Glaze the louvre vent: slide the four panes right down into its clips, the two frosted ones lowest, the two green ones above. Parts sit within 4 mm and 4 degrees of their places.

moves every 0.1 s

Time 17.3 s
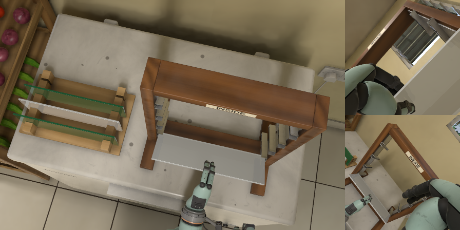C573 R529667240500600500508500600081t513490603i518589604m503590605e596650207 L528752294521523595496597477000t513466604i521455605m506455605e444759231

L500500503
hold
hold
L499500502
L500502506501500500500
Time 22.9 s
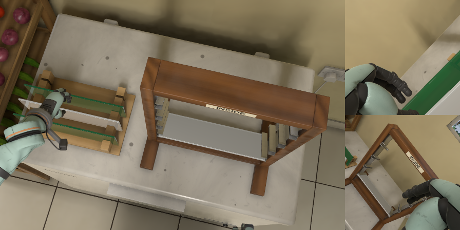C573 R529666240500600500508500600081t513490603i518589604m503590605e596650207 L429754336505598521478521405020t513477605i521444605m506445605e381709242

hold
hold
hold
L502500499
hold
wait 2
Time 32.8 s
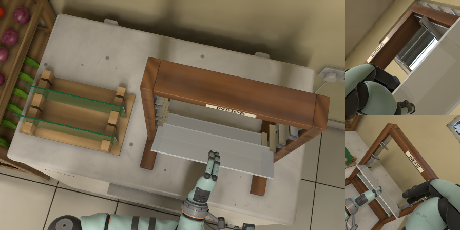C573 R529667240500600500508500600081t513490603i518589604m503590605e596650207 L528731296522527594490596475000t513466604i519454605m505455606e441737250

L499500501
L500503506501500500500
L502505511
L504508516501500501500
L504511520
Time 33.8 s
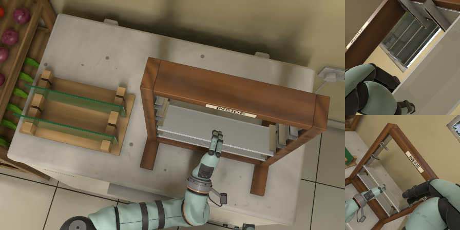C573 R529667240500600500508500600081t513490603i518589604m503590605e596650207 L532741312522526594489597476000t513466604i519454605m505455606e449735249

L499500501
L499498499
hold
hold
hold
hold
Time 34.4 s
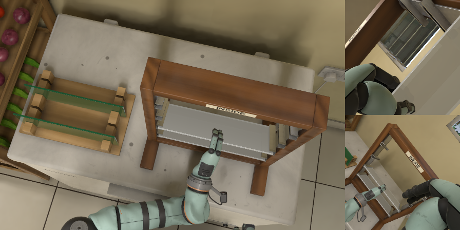C573 R529667240500600500508500600081t513490603i518589604m503590605e596650207 L532742313522526594489596476000t513466604i519454605m506455606e449735249

L499498499t500479490i498511495m499511494
Lt499500500i500501500m500501500
Lt500501500i500499500m500499500
Lt500501500i500498500m500498500
Lt500501499i500498499m499498499
Lt500502499i500498499m499498499
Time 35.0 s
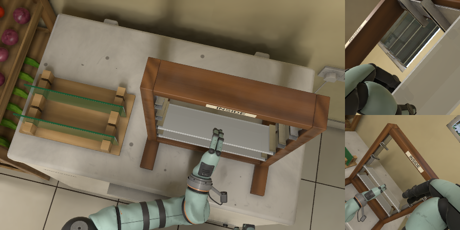C573 R529667240500600500508500600081t513490603i518589604m503590605e596650207 L532742313522526594489596476004t513469604i520451605m506452606e449735249

Lt500508500i500492500m499492500
Lt500509500m500492500
Lt500506501i500495501
Li500499500
L498497497
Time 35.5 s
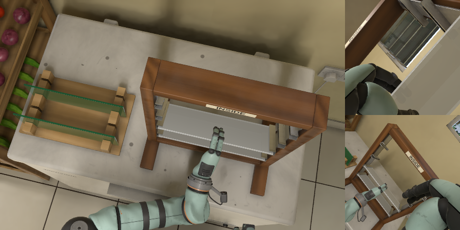C573 R529667240500600500508500600081t513490603i518589604m503590605e596650207 L532742313522526594489597476020t512477605i520445605m505444605e449735249

L497495493
L495492487
L493488481499500500500
L486487480497500500500
L477490483494500500500e473501505
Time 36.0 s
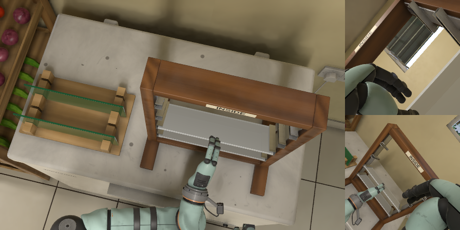C573 R529667240500600500508500600081t513490603i518589604m503590605e596650207 L528737305522529593488595473020t513477605i520445605m505444605e443736250

L467496490491499502500e465500505
L457500498487499503500e457499504
L451504502484499503500e452497502
L449505504483499503500e452494499
L449505504483499503500e452490497
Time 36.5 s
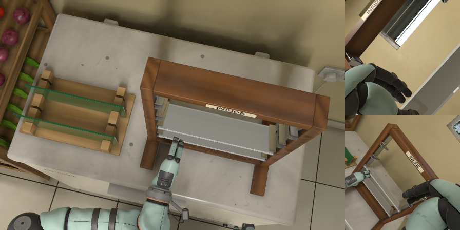C573 R529666240500600500508500600081t513490603i518589604m503590605e596651207 L503740304519555582484584448020t513477605i520445605m505444605e419735251

L450506504484499503500e454487495
L451506506484499503500e456483493
L452505510484499503500e459479493
L453505513485499503500e463475492
L455506517485499503500e467473492
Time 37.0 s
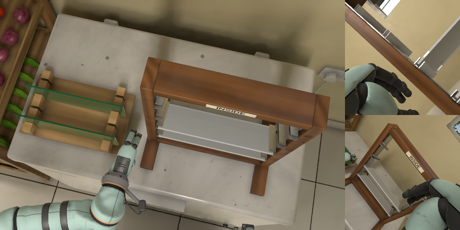C573 R529666240500600500508500600081t513490603i518589604m503590605e596651207 L477745309514577562480564426020t513477605i520445605m505444605e395725247

L457505521486499503500e473472492
L459505525487499503500e480474494
L461505529488499502500e486476496
L463506532489499502500
L464505534489500503500
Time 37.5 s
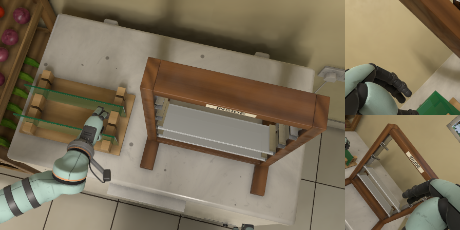C573 R529666240500600500508500600081t513490603i518589604m503590605e596651207 L455749325509590542479543412020t513477605i520445605m505444605e384711244

L464505535489500503500
L464505534489499502500
L465505533490499502500
L469503529492499502500
L475502523493500502500
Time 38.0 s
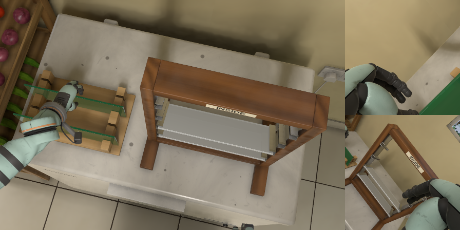C573 R529666240500600500508500600081t513490603i518589604m503590605e596651207 L436753343506597525478525406020t513477605i520445605m505444605e388703248

L482501516495500501500
L489500510497500501500
L495500505
hold
L500499498
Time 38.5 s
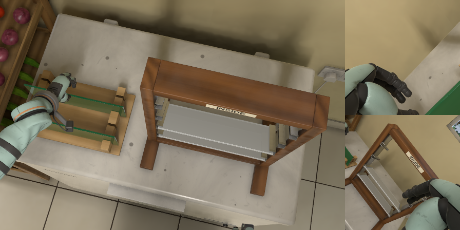C573 R529666240500600500508500600081t513490603i518589604m503590605e596651207 L432754347505598521478521405020t513477605i520445605m505444605e392703250

hold
hold
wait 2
L502499499499500500500
hold
hold
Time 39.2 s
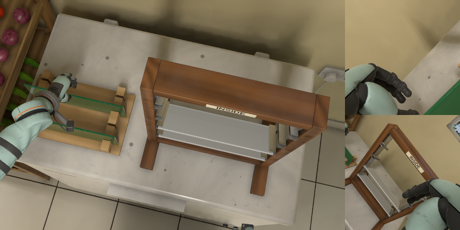C573 R529666240500600500508500600081t513490603i518589604m503590605e596651207 L432754347505598520478520405020t513477605i520445605m505444605e393703250

hold
L500500498
L500503498
L500508499501499500500
L500513499
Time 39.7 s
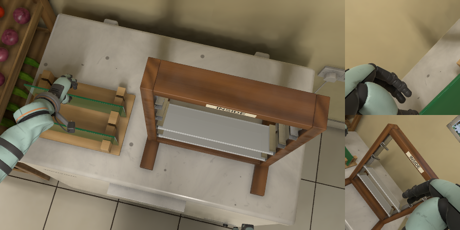C573 R529666240500600500508500600081t513490603i518589604m503590605e596651207 L432757347505598520479521405020t513477605i520445605m505444605e393705250

L500518499
L500521499e507509503
L501521498
L500519498
L501515498
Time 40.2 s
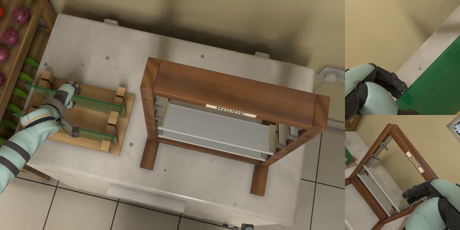C573 R529666240500600500508500600081t513490603i518589604m503590605e596650207 L432769347505598520479521405020t513477605i520445605m505444605e395710251

L500509499
L500503499
hold
hold
Lt500495500i500502500m500503500
Lt500493500i500504500m500505500
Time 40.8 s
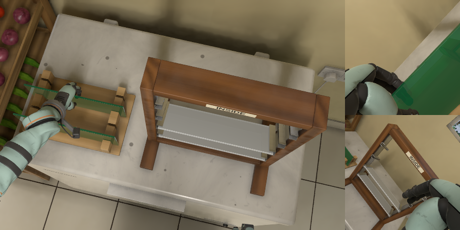C573 R529666240500600500508500600081t513490603i518589604m503590605e596650207 L432771347505598520479521405017t513475605i520446605m505446605e396712251

Lt500493500i500504500m500505500
Lt500494500i500504500m500506500
Lt500494500i500504500m500505500
Lt500494500i500505500m500506500
Lt500497499i500505500m500506499
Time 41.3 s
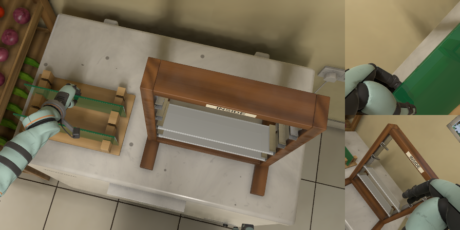C573 R529666240500600500508500600081t513490603i518589604m503590605e596650207 L432771347505598520479521405003t513468606i520452605m505453606e396712251

Lt500499499i500505500m500501499
Lt501488496i499503498m500505497
Lt503471487i498510495m499512493
Lt506459475i496516491m498518489
Lt507458472i496519490m497520487
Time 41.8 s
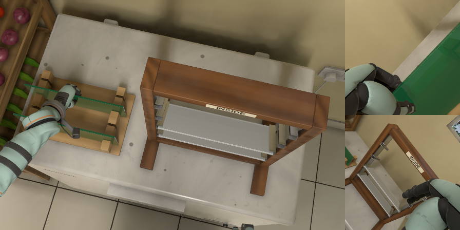C573 R529666240500600500508500600081t513490603i518589604m503590605e596650207 L432771347505598520479521405000t513465605i522454605m506454605e396712251

hold
Lm497521487
L501497499
L500493499t507460472
L500488499
L501477499
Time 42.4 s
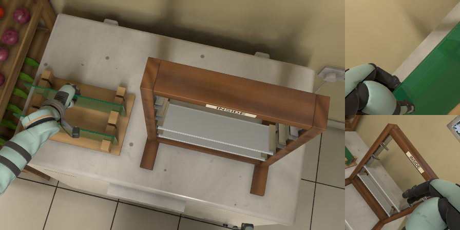C573 R529667241500600500508500600081t513490603i518589604m503590605e596650207 L432770347505598520478521405000t512465605i519453605m506454606e395711251

L501467498
L500458498
L500452498
L501452498
L501455498
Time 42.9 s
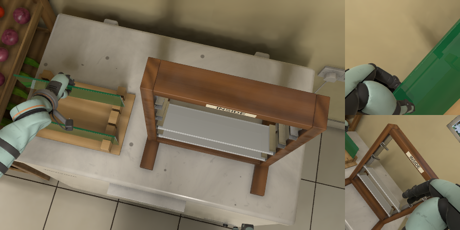C573 R529666240500600500508500600081t513490603i518589604m503590605e596650206 L432749347505598520479521405000t513464605i519453605m506454606e392701250

L500466499
L500477499
L500488498
L501494498
hold
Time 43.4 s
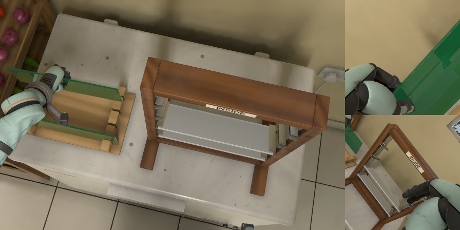C573 R529666240500600500508500600081t513490603i518589604m503590605e596650206 L432739347505598520479521405000t513464605i519453605m506454606e391696250

hold
L501496493501500500500e497495498
L503494486503500500500
L505490476505500499500
L507487466508500499500
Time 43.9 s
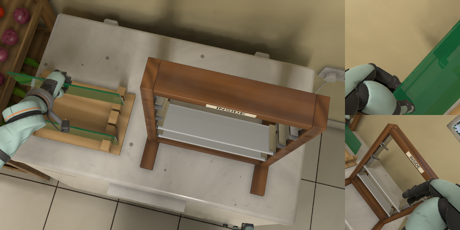C573 R529666241500600500508500600081t513490603i518589604m503590605e596650206 L433737342505597525479525406000t513464605i519453605m506454606e386694246

L509486456510500498500
L511484450511501497500
L513483450511501497500
L516483453511500497500
L521484457511500497500
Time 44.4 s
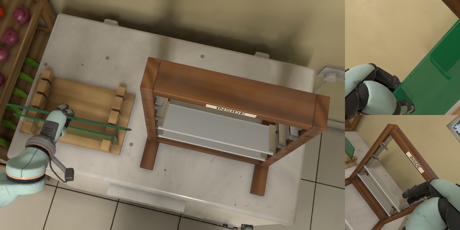C573 R529666240500600500508500600081t513490603i518589604m503590605e596651206 L440729318509589544480545413000t513465605i519453605m506454606e372693233

L525485461512500498500
L530485466512500498500
L535484471512501497500e511510513
L540484476512501497500e518512521
L544485480512500497500e526517528
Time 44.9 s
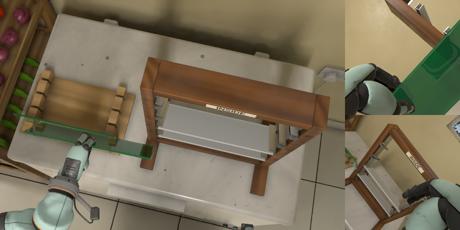C573 R529666240500600500508500600081t513490603i518589604m503590605e596650207 L457722301514576563482564426000t513465605i519453605m506454606e375697236

L547485483512500498500e535520532
L549485484512500498500e541521532
L549486484512501497500t507461473i496520489m498521485e546521529
L548485484512501497500e548523524
L548485484512500497500e551519521
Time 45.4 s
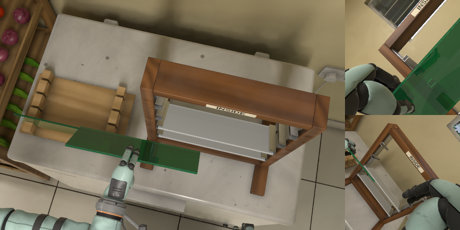C573 R529667240500600500508500600081t513490603i518589604m503590605e596651207 L483714294517560578486580442000t513465605i520454605m505454605e398709252

L548485484513500498500e553514517
L548486484513501498500e552512512
L547487485512501497500e551508508
L543488487511500497500e547503504
L539489489511500498500e542500501
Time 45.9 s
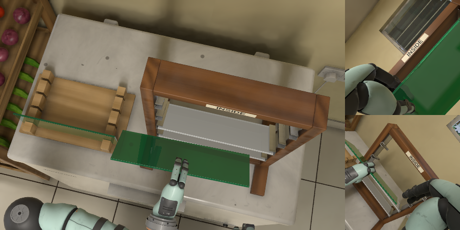C573 R529667240500600500508500600081t513490603i518589604m503590605e596650207 L510707287519540589490592461000t513465605i520454605m505454605e427715258

L534491492509501498500m499520487e534497500
L528494496507501498500e527496499
L521497501506501499500e520496499
L516500504504501499500e514496499
L510502506e509496499
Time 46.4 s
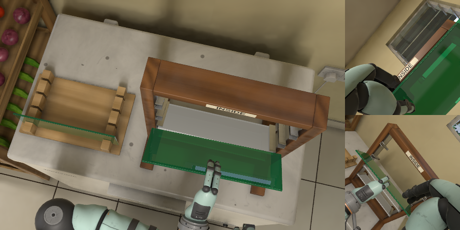C573 R529667240500600500508500600081t513490603i518589604m503590605e596651207 L525705286521528594492596473000t513465605i520454605m505454605e441714258

L505502507501500500500
L501501505501500500500
L500500502
L499499501
hold
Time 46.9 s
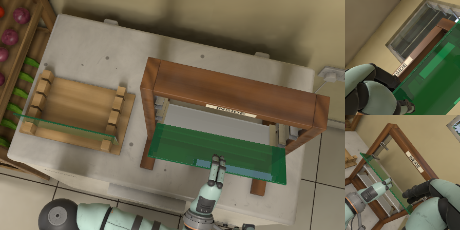C573 R529667240500600500508500600081t513490603i518589604m503590605e596650207 L527707289521527594492596474000t513465605i520454605m505454605e443713258

L498498499
hold
hold
hold
hold
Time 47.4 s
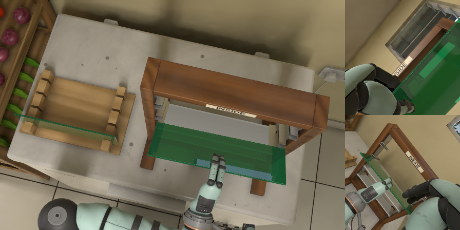C573 R529667240500600500508500600081t513490603i518589604m503590605e596650207 L527707289521527594492596474000t513465605i520454605m505454605e443713258

L498497498
L497497498
hold
hold
hold
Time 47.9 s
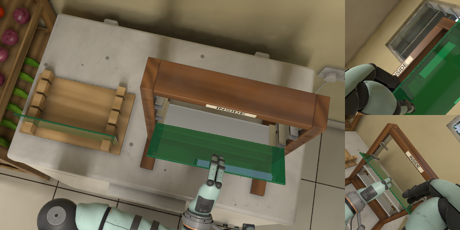C573 R529667240500600500508500600081t513490603i518589604m503590605e596650207 L527707289521527594492596474000t513465605i520454605m505454605e442713258

L498498499500500501500
L498498500499501501500
L499499503498501501500
L499500506498501502500
L500503509
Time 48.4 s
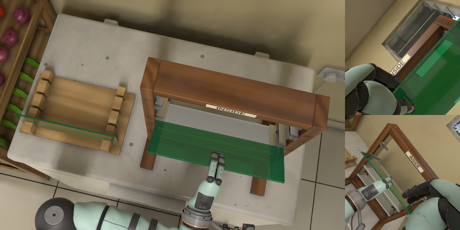C573 R529667240500600500508500600081t513490603i518589604m503590605e596650207 L527707291521530593489595471000t513465605i520454605m505454605e441712258

L501505510
L501504509
L501502507e502495501
L499500504
hold
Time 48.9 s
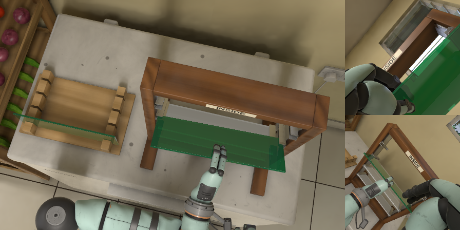C573 R530667240500600500508500600081t513490603i518589604m503590605e596651207 L528710296522531593489595471000t513465605i520454605m505454605e442711258

hold
Lt505461473
hold
L498497498
L498496495
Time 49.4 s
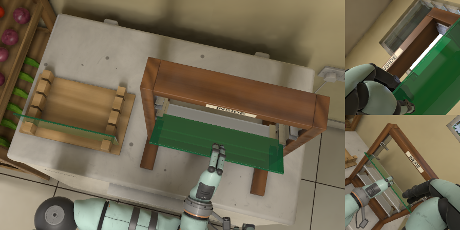C573 R529667240500600500508500600081t513490603i518589604m503590605e596650207 L528710296522531593489595471000t512465605i520454605m505454605e442711258

L497494492
L497492489
L496491488
L496492488
L497493490
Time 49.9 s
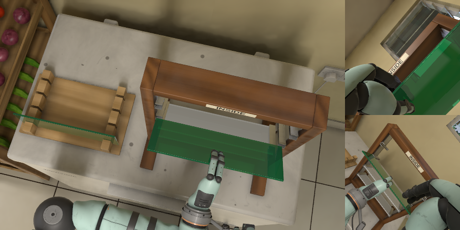C573 R529666240500600500508500600081t513490603i518589604m503590605e596651207 L527707291522531593489595471000t512465605i520454605m505454605e441712258

L498494492
L498495494
L498496496
hold
L498497498i495521488
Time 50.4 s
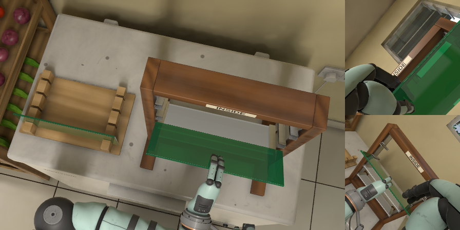C573 R529667240500600500508500600081t513490603i518589604m503590605e596651207 L526706289522531593489595471000t512465605i520454605m505454605e441712258

hold
hold
L499498499
L500499501500500499500
L501501503
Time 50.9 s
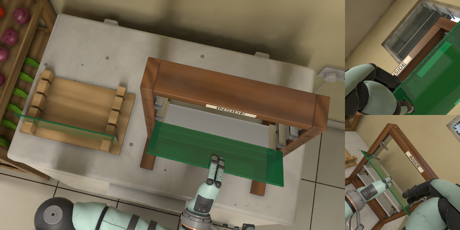C573 R529667240500600500508500600081t513490603i518589604m503590605e596651207 L526706289522531593490595471000t512465605i520454605m505454605e441712258

L501502506500500499500e502497500
L501504509e502496500
L501505511e502497500
L501504509e502498500
L500503507e502499500
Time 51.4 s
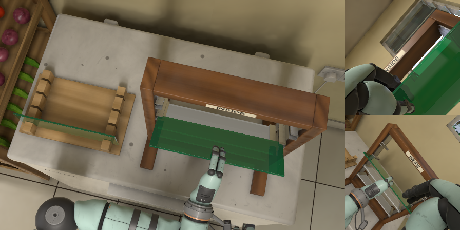C573 R529667240500600500508500600081t513490603i518589604m503590605e596650207 L528710295522531593490595471000t512465605i520454605m505454605e442711258

Le501499500
hold
L498498499
hold
L499498499
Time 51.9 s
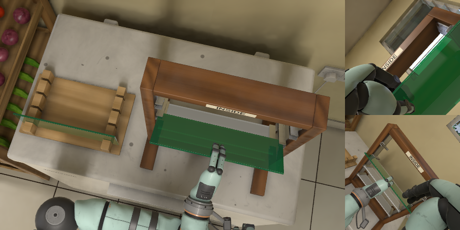C573 R529667240500600500508500600081t513490603i518589604m503590605e596650207 L528710296522531593490595471000t512465605i520454605m505454605e442711258

L500499501
L501501505500500499500
L501505511
L502509516
L503511520e506497499
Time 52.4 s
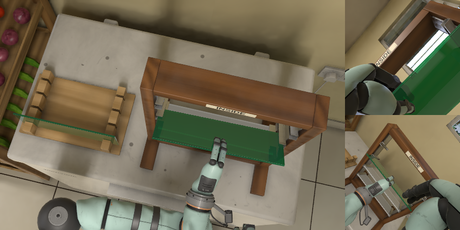C573 R529667240500600500508500600081t513490603i518589604m503590605e596650207 L530713301522531592491595470000t512465605i520454605m505454605e443712258

L503512524e508496499
L503511523e509498499
L503509518e508500498
L501505511
L500502506
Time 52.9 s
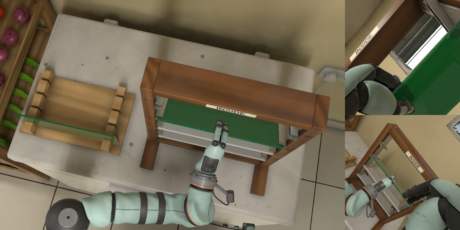C573 R529667241500600500508500600081t513490603i518589604m503590605e596650207 L532720313522531593491595470000t512465605i520454605m505454605e447711257

hold
hold
hold
hold
hold
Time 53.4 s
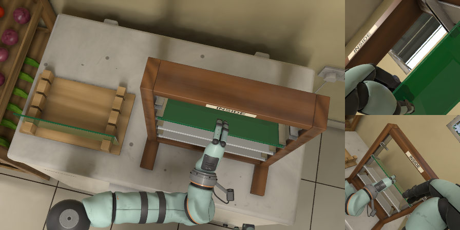C573 R529667240500600500508500600081t513490603i518589604m503590605e596650207 L532720313522531592491595470000t512465605i520454605m505454605e448711257

L499499499t505469482i496517491m499515491
Lt501488496i499506498m500506498
Lt500501500i500499500m500499500
Lt500501500i500499500
Lt500501499i500498499m499498499
Lt500501500i500498500m499498500
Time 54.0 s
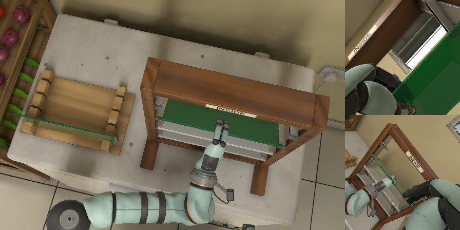C573 R529667240500600500508500600081t513490603i518589604m503590605e596650207 L532721313522531592491595470004t512468605i520451605m505452605e448711257

Lt500506500i500494500m500495500
L498498499t500512500i500491501m500492500
Lt500509499i500494500m501494499
Lt500504500i500498500m501497500
L499498499
hold
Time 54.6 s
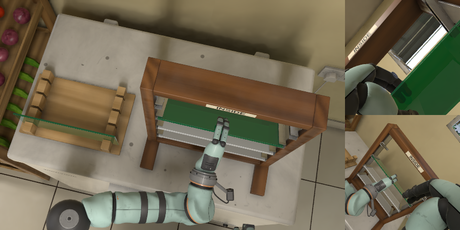C573 R529666240500600500508500600081t513490603i518589604m503590605e596650207 L532721313522531592491595470021t512477605i520444605m506444605e448711257

L499498498
L498496494
L496493490
L493489483
L488487478499500500500e486499503
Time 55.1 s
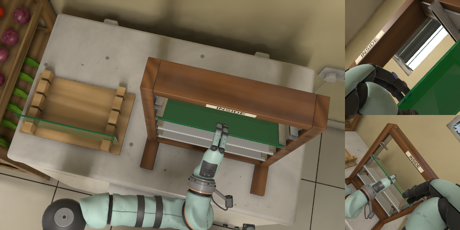C573 R529667240500600500508500600081t513490603i518589604m503590605e596650207 L530718308522531592491595470020t512477605i520444605m506444605e445712257

L478492481495500501500e477497505
L468499487491500502500e468498505
L458507495488499502500e459499503
L451512502485499503500e453497501
L449515504484499504500e450494498
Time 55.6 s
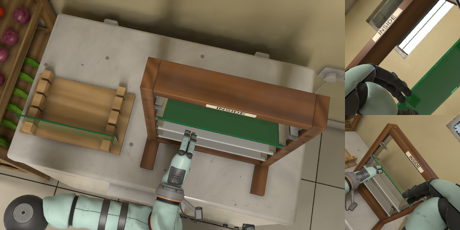C573 R529667240500600500508500600081t513490603i518589604m503590605e596650207 L510722304520551583487586451020t512477605i520444605m506444605e426710259

L449516504484499504500e451491495
L449516504484499503500e450488491
L449517504483499503500e452485488
L449516506484499504500e455482485
L450516507485500504500e457483482
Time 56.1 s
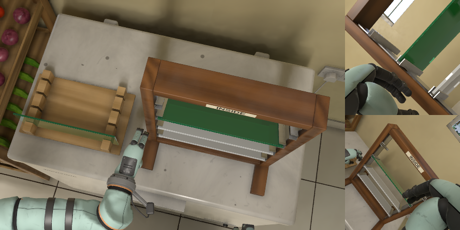C573 R529666240500600500508500600081t513490603i518589604m503590605e596650207 L482732307515575565482566427020t512477605i520444605m506444605e400703254

L451515510485500503500e463483481
L451516512486499503500e466483480
L451516514487499503500
L452516515487499503500
L453516517487500503500
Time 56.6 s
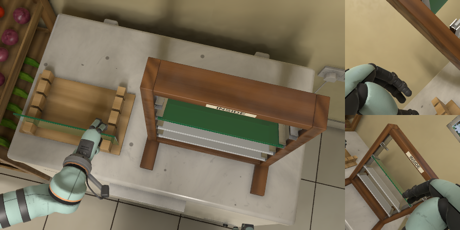C573 R529666240500600500508500600081t513490603i518589604m503590605e596651207 L455743314510590543480544413020t512477605i520444605m506444605e382696243

L453516518488500503500
L454516517489500503500e492488491
L456516516489499503500
L463512514490499502500
L471509511492500502500
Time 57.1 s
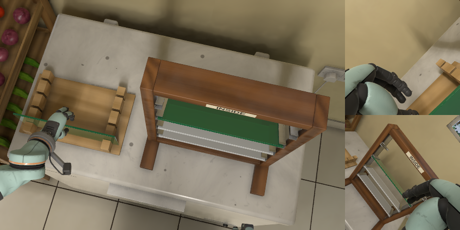C573 R529666240500600500508500600081t513490603i518589604m503590605e596651207 L433751322506597525479526406020t512477605i520444605m506444605e377690238

L480506507495500502500
L488503504
L495500501499500501500
hold
hold
hold
